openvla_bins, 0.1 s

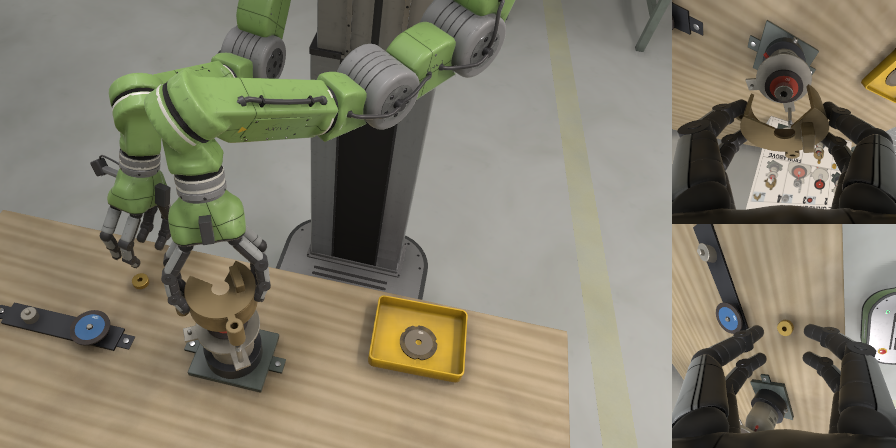R -329 39 954, -19 83 52, 38 -42 82, 44, tips 19 -30 146, 18 30 146, -18 31 146, -18 -30 146. L -156 90 774, 4 86 51, 98 -14 15, 80, tips 19 49 146, 18 -47 147, -18 -47 146, -18 49 147. Base. Camera 859, 3 -62 -78

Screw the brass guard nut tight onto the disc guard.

128 128 128 128 128 128 88 128 128 128 128 128 128 128 128 128 128 128 128 128 130 130 128 128 128 132 128 128 128 128 128 128 128 128 128 128 128 128 128 128 128
